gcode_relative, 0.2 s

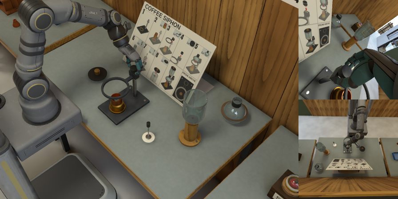R 432 -119 181, 0 1 -100, 3 -100 -1, 38, tips 13 14 105, 18 64 106, 3 64 105. Base. Camera -213 -915 1178, 44 48 -76, 74 -68 0

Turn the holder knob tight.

G91 G1 X-0.2 Y0.5 Z0.1 A0.1 B0.2 C21.6 S37.3
